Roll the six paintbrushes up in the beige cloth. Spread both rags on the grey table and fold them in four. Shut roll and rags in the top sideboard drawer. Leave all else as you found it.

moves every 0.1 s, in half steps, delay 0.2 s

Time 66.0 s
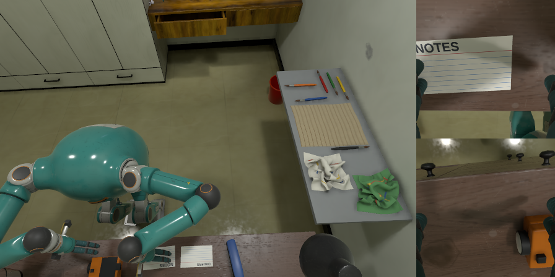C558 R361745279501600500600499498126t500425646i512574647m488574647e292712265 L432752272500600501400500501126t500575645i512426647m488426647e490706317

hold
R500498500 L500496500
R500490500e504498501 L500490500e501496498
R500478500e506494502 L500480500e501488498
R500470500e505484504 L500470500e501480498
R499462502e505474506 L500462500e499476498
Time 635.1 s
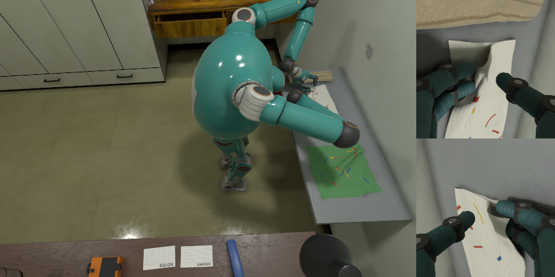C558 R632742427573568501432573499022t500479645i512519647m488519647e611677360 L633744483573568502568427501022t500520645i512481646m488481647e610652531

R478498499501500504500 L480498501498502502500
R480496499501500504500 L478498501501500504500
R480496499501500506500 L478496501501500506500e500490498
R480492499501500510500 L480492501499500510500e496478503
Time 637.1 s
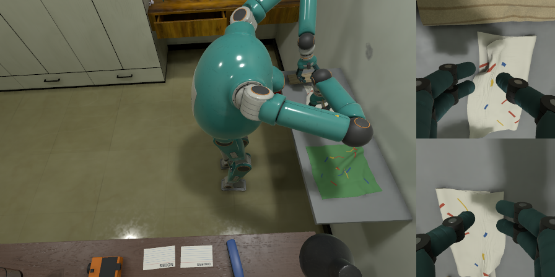C558 R625726426531595501405531499022t500480645i512519647m488519647e609659351 L624727484531595500595469501022t500520645i512481646m488481647e597621538

R518484500500500512500 L516480498500500512500e493486495
R518484500499500510500 L514482500500500512500e496494499
R518488500499500510500 L512484500499500510500e498498500
R516486502501500510500 L512482500499500508500
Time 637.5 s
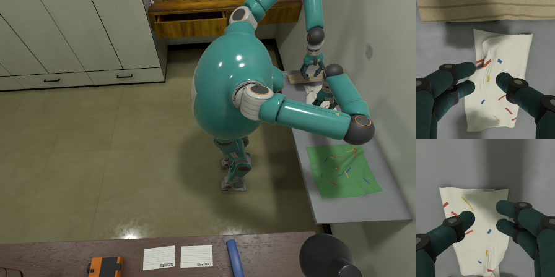C558 R629722426522598501402522498022t500480645i512519647m488519647e609656352 L627723484523597500597477502022t500520645i512481646m488481647e595618538

R514488502501500510500 L510486499501502510500
L506492499
R502498500 L502498500500500502500
hold
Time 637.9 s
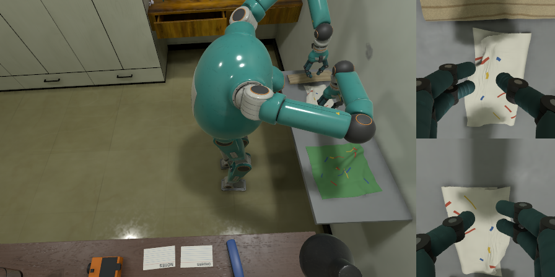C558 R633720426514599501401514499022t500480645i512519647m488519647e609656352 L630719484515599500599485501022t500520645i512481646m488481647e595617538

hold
R501498494t500496500i500504500m500504500e496490497 L503502496500508500500t500504500i500495500m500496500
R502498486500500502500t500488500i500513500m500512500 L507506489500518502500t500513500i500487500m500487500
R504498481t500487500i500513500m500513500 L508506487500522502500t500516500i500484500m500484500
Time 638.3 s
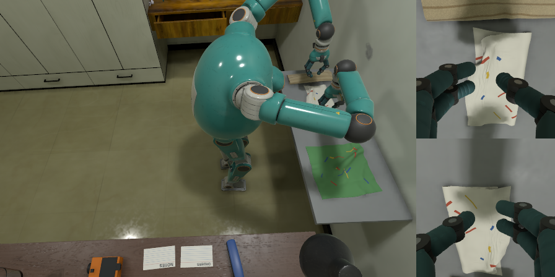C558 R633719426514599501401514498022t500480645i512519647m488519647e609655352 L630719484514599500599486501022t500520645i512481646m488481647e595617538

R504500481 L508510487503524504500
R502496484 L510508487502526502500
R502498482498500502500 L508506487502526502500
R501498480 L508506487502526502500
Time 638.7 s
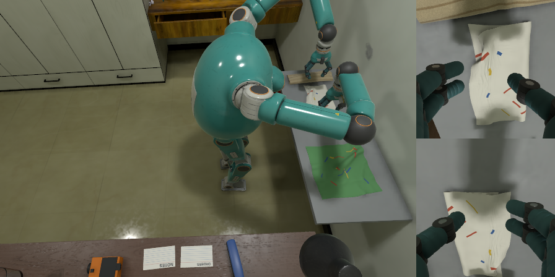C558 R634719422513599501401513498046t500467646i512531647m488531647e608654350 L631721481512599499598488486051t500535646i512467647m488467647e597620537

R503498479 L510508487500526502500
R503498479 L510508485501526504500
R503498479500500502500 L510508485503528504500
R503498477 L512508484502530502500
